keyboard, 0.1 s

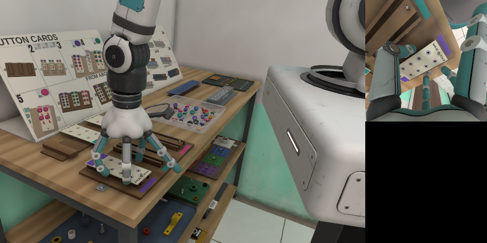R -99 352 516, 0 100 -1, -44 -1 -90, 77, tips 0 -47 147, 110 -36 132, 27 38 147, -27 38 147, -110 -36 132. Base. Camera 393, 3 41 91, 100 -8 0

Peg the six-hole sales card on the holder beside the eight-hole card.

> r3
